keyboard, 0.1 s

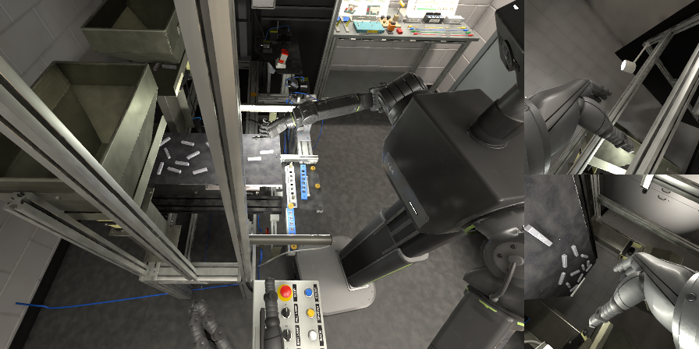R 7 701 691, -81 35 47, -44 14 -88, 61, tips 13 -11 103, 13 89 104, 5 37 63, -9 33 56, -18 32 50. L -22 336 39, -31 -13 94, 84 43 33, 81, tips 13 10 103, 18 -89 104, 3 -89 105, -11 -90 102, -24 -88 86. Base. Camera 1793, 2 83 56, 100 -2 0

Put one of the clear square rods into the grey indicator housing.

R> d18 f18 s6 k4 e1 l4 x1
